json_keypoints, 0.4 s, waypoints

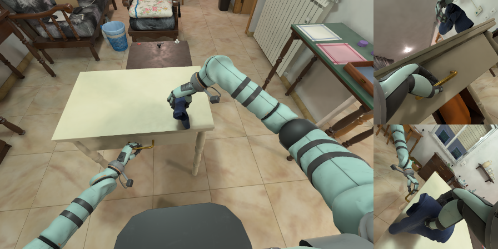R 521 -23 897, 1 14 -99, 10 99 14, 26, tips 12 18 105, 18 56 105, 4 57 105. L 459 166 697, 52 -47 -71, -76 13 -64, 0, tips 14 -38 103, 16 -48 104, 6 -39 104. Base. Head -6 49. Camera 137 -7 1354, 55 -7 -83, -10 -99 1
{"right": {"points": [519.2, -39.8, 1015.6, 518.5, -46.0, 893.5, 523.0, -0.5, 899.9], "thumb": [12.4, 17.6, 104.9], "index": [17.6, 56.1, 105.3], "middle": [3.7, 56.7, 105.0]}, "left": {"points": [396.7, 222.7, 782.1, 451.2, 167.3, 690.1, 466.4, 164.6, 702.9], "thumb": [14.4, -37.8, 103.2], "index": [15.8, -48.1, 104.3], "middle": [5.7, -38.6, 103.8]}, "base": [0.0, 0.0, 0.000], "head": [-0.103, 0.855]}

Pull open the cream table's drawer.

{"right": {"points": [518.9, -39.6, 1015.8, 518.4, -43.9, 894.0, 522.3, -2.0, 899.9], "thumb": [12.5, 20.3, 104.4], "index": [17.4, 54.2, 104.7], "middle": [3.7, 54.9, 103.9]}, "left": {"points": [385.3, 223.1, 784.3, 440.0, 167.5, 692.6, 455.1, 164.8, 705.4], "thumb": [17.1, -65.6, 86.3], "index": [16.5, -29.9, 95.6], "middle": [4.2, -31.3, 99.3]}, "base": [-0.4, -0.8, 0.000]}
